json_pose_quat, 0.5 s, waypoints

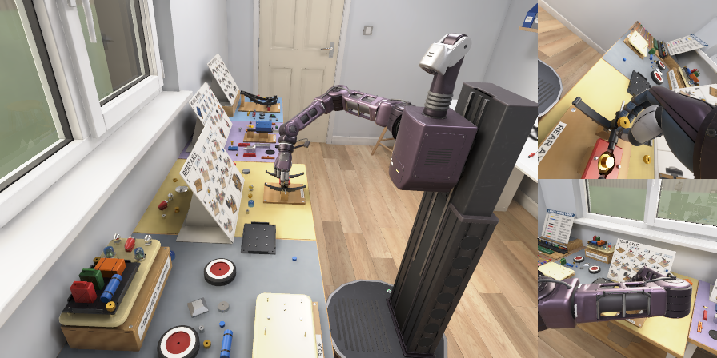R 461 -172 92, 0 -1 -100, 15 99 -1, 14, tips 12 26 104, 20 53 105, 5 52 104, -8 34 51, -17 33 46. Base. Camera 489 914 734, 3 -86 -50, -100 -5 3
{"arm": {"position": [0.461, -0.172, 0.092], "rotation": [0.003, 0.076, 0.997, -0.006], "gripper": 0.014, "thumb": [0.012, 0.026, 0.104], "index": [0.020, 0.053, 0.105], "middle": [0.005, 0.052, 0.104], "ring": [-0.008, 0.034, 0.051], "little": [-0.017, 0.033, 0.046]}, "base": [0.000, 0.000, 0.000]}

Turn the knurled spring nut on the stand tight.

{"arm": {"position": [0.460, -0.171, 0.092], "rotation": [0.002, 0.242, 0.970, -0.002], "gripper": 0.000, "thumb": [0.015, 0.039, 0.100], "index": [0.019, 0.048, 0.104], "middle": [0.005, 0.047, 0.103], "ring": [-0.008, 0.035, 0.048], "little": [-0.018, 0.034, 0.043]}}
